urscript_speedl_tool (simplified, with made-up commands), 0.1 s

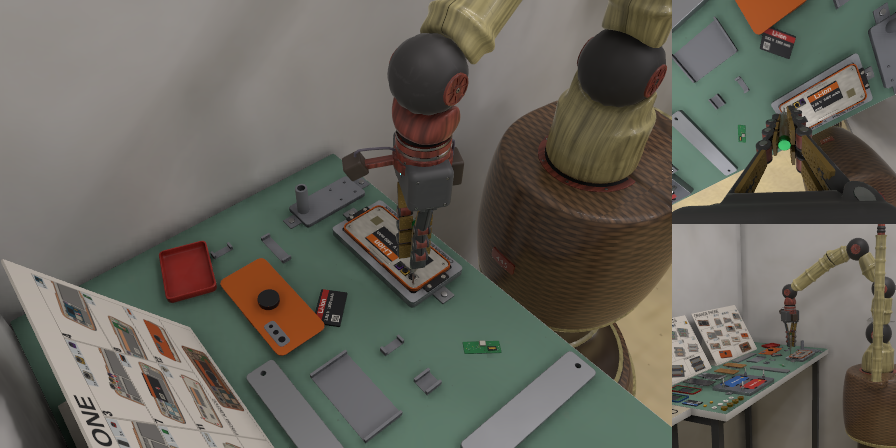R 85 625 544, 1 100 0, -15 0 99, 10. Base. Camera 1567, -3 72 69, 100 4 0

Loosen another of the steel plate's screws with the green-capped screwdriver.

speedl(in_tool([-0.003, 0.001, 0.000, -0.03, -0.02, -0.42]), a=5)
rq_move(255)
set_base([0.000, 0.000, 0.00])
